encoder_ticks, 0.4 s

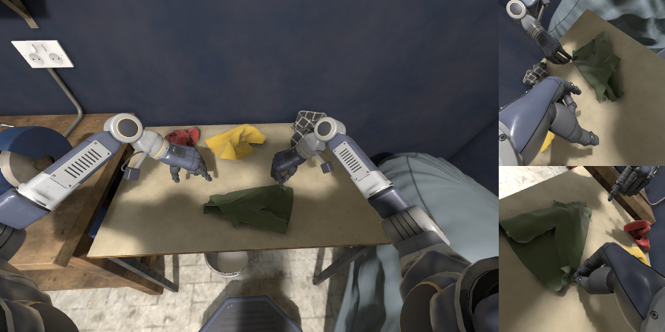R joints 37 53 -62 71 80 -86 -69, 513 -141 832, 0 -1 -100, -1 100 -1, 0, tips 13 44 124, 21 50 126, 5 50 125, -13 47 121, -28 49 109. L joints 51 72 -83 86 101 -72 -62, 490 153 898, 9 0 -100, -1 100 0, 61, tips 15 3 125, 17 -99 126, 5 -46 92, -11 -43 93, -23 -48 95. Torso joints 545. Base. Head -3 50. Camera 111 -4 1402, 64 -4 -77, -5 -100 0
2474,2656,1344,2852,2957,1067,1266,0,13,44,124,21,50,126,5,50,125,-13,47,121,-28,49,109,2630,2866,1108,3028,3192,1227,1345,61,15,3,125,17,-99,126,5,-46,92,-11,-43,93,-23,-48,95,545,0,0,2048,2013,2616

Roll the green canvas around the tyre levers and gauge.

2474,2656,1344,2852,2957,1067,1266,0,17,64,115,20,36,120,5,44,122,-13,48,122,-28,49,109,2630,2866,1108,3028,3192,1227,1345,72,15,12,123,15,-106,123,6,-44,75,-9,-40,67,-21,-39,60,545,0,0,2048,2012,2616
